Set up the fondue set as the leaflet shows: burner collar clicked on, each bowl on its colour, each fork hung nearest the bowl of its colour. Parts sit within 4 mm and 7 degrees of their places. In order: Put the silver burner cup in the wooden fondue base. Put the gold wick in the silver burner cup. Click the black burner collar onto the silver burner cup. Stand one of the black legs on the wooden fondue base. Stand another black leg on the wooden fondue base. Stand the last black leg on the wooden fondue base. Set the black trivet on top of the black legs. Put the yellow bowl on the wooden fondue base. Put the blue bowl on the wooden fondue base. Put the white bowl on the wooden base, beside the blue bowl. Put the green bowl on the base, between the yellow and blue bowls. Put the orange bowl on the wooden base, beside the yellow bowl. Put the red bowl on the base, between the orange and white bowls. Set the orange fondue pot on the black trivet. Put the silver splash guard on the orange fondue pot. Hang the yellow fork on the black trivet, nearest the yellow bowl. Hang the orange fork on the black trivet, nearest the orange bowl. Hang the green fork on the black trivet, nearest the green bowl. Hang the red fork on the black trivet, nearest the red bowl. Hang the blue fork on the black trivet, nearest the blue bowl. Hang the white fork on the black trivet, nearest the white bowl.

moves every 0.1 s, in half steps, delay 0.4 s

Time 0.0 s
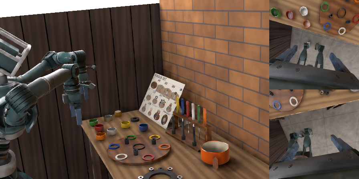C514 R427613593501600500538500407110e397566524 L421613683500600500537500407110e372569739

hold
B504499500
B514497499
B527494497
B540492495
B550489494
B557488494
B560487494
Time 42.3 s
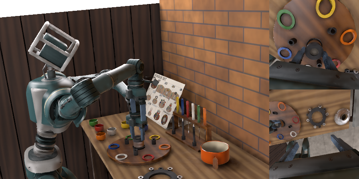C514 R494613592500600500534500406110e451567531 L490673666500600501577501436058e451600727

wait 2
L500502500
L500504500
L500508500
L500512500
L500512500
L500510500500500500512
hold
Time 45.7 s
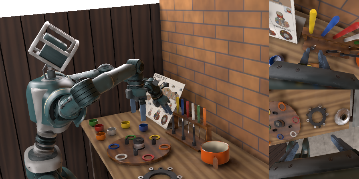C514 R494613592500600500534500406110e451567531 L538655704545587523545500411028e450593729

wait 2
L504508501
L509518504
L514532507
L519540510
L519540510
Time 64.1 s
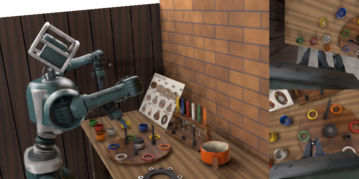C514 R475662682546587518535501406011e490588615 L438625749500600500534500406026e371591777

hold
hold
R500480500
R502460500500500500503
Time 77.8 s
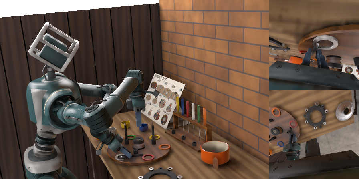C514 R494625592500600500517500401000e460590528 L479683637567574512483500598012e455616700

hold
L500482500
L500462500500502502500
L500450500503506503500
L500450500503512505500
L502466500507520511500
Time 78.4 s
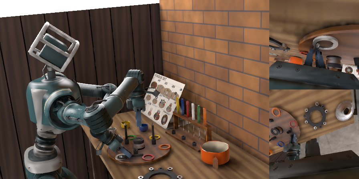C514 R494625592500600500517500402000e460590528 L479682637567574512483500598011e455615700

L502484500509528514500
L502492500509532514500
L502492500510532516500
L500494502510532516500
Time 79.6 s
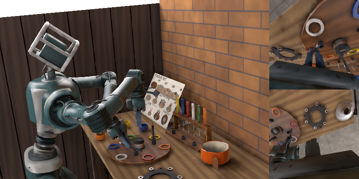C514 R494625592500600500517500402000e460590528 L480669637545589495538486591011e455599713

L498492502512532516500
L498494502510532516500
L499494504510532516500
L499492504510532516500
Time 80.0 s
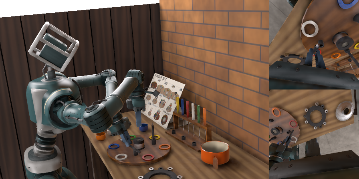C514 R494625592500600500517500402000e460590528 L479668638532594492561486578011e454597715

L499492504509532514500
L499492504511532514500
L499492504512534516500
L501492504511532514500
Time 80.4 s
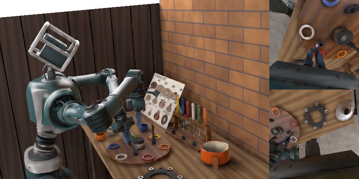C514 R494625592500600500517500401000e460590528 L479667639519598493579489560011e454596714

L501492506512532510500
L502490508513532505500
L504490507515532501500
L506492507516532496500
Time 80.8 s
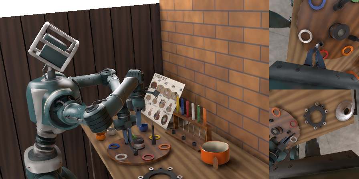C514 R494625592500600500517500401000e460590528 L479665640506600498593495538011e455596711

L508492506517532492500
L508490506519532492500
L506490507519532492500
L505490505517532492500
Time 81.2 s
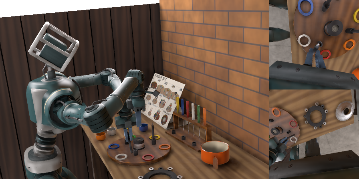C514 R494625592500600500517500401000e460590528 L480663641504600507599495514011e455594707

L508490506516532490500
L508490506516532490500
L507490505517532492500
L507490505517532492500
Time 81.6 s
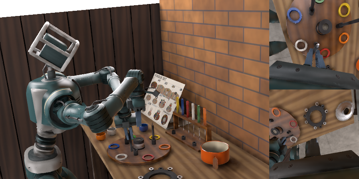C514 R494625592500600500517500401000e460590528 L481661642513597519599489489011e455590703

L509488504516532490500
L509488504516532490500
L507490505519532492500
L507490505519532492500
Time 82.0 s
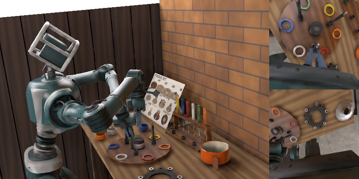C514 R494625592500600500517500402000e460590528 L482659644524593526592486464011e454586700

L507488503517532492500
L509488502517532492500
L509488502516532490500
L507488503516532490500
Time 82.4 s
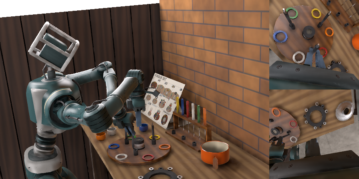C514 R494625592500600500517500401000e460590528 L485657645539587530577487438011e453582698

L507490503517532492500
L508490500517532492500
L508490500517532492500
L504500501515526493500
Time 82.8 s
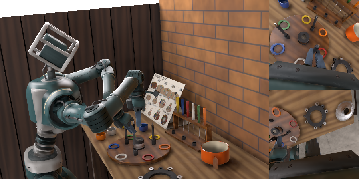C514 R494625592500600500517500401000e460590528 L486654645551581530562490422011e452578697

L504512501511520493500e503510503
L502520500505512497500e508528506
L500524502e510532506
L500518500
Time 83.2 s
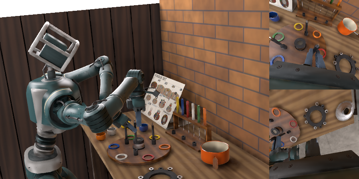C514 R494625592500600500517500401000e460590528 L488652645562574526541498409011e451575696

L500508500
hold
hold
hold
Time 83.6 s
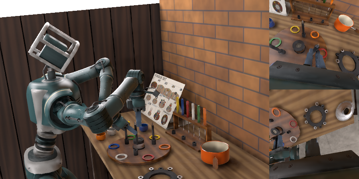C514 R494625592500600500517500401000e460590528 L488657646565572524535500406011e453580697

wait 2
L498506498e503510503
L493512495e507524503
L488520494e509534504
L487524495e507528503
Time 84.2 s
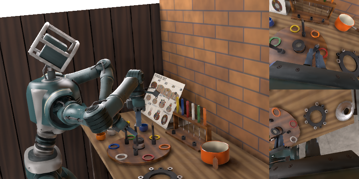C514 R494625592500600500517500402000e460590528 L488657646565572524535500406011e453580697

L491526496498500500500e506530499
L495524497e505528505
L500528500e506538509
L500532500e506548509
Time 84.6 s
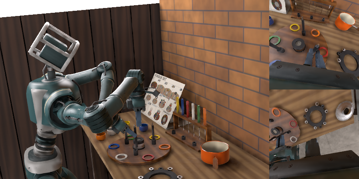C514 R494625592500600500517500401000e460590528 L486661645565572524535500406011e454586698

L500526500e504540509
L500518500500500500515e503530503
Re500496500 L500508500e501516504
Le500506500
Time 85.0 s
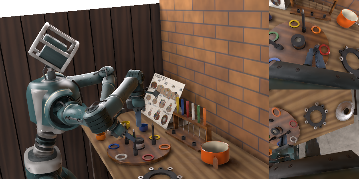C514 R494625592500600500517500401000e460590528 L486667644565572524535499406011e455594699

hold
hold
hold
hold
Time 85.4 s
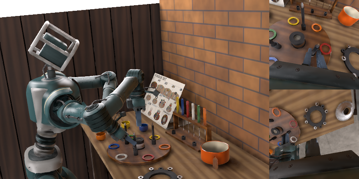C514 R494625592500600500517500402000e460590528 L485670644565572524535499406025e456599699

R506518492500504500540 L500482500
R513538483500508500540 L500460502
R520560471500510500540 L500434502500500502500
R527578463500514500540 L497416505
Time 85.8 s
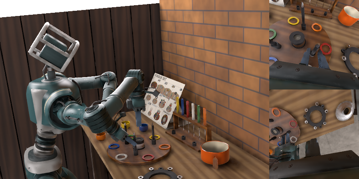C514 R494625592500600500517500401000e460590528 L485670644565572524535499406026e456599699

R530586458500516500500 L493408514499500506500
R530586458500516500500 L489406525496500511500
R532586458500514498500 L485406534495500513500
R532588458500514498500 L481408541495500515500e480462564
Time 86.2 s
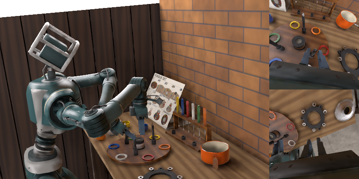C514 R499637586500600500509500400028e457595526 L485657645564573524535500406026e455591702

R530588458500516498500 L476418548496500517500
R528586459500516500500 L474430559496500517500
R524578468500512500500 L469450571494500518500
R518570478500508498500 L465468580494500518500
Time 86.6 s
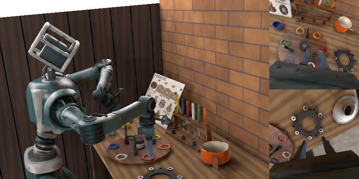C514 R505656577500600500498500400050e453600523 L482636652557579521534500406026e451581715

R510550488500504498500 L461486591494500518500
R503532495 L456498598496498517500
R500514502 L455504600496498517500
R500506502 L455504602494500518500
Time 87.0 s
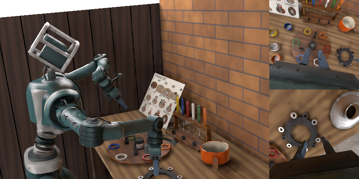C514 R511673570500600500489500401050e454602524 L475624666547587517534500406026e444577732

L455504602494500518500
L453504603494500518500
L453504601496500517500
L453504601496498519500
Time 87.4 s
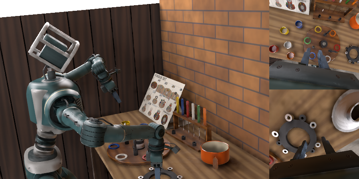C514 R511678569500600500488500401050e455602524 L466624687536593512533500406026e430582754

L455504602494498520500
L455504602494500518500
L453502603496500517500e394520530
L455502600496500517500e402518520
